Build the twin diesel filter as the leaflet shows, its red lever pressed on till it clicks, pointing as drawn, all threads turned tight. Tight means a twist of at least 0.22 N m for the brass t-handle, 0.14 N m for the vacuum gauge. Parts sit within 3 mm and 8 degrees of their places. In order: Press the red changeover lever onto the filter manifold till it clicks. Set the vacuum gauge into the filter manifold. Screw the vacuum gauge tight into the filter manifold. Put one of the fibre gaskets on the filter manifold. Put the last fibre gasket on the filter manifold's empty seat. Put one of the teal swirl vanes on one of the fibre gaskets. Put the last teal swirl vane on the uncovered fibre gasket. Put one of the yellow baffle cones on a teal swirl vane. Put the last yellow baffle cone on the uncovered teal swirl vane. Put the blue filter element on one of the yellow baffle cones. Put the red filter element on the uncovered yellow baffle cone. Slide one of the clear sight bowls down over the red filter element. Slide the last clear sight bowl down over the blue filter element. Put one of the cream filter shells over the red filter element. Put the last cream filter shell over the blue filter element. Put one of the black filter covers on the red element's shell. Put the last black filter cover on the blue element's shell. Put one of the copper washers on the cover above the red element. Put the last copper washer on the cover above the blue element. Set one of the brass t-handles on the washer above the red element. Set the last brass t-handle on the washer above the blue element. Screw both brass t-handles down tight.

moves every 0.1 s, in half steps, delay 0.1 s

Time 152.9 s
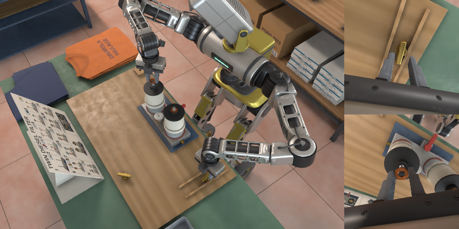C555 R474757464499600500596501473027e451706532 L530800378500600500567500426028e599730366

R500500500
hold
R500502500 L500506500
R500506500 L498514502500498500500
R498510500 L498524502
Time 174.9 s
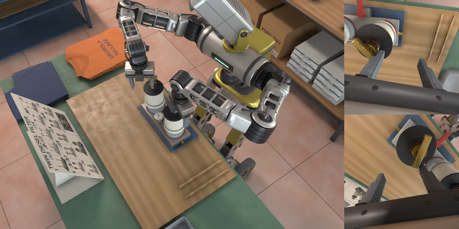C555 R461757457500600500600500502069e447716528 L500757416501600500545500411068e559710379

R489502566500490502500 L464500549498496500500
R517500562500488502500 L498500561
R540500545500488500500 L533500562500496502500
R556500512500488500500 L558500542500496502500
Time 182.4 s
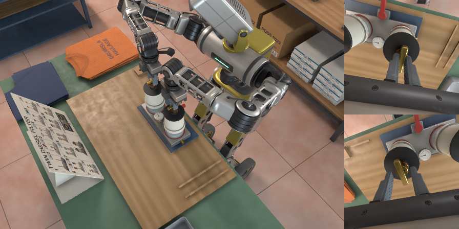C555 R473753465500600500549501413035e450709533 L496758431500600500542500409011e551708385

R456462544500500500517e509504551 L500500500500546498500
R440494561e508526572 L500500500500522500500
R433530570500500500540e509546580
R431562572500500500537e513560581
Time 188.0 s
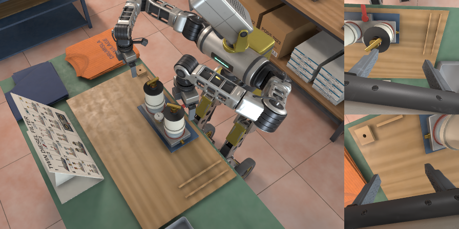C555 R445770493500600500549500413090e457728563 L507738415500600500539500408090e568699380

done
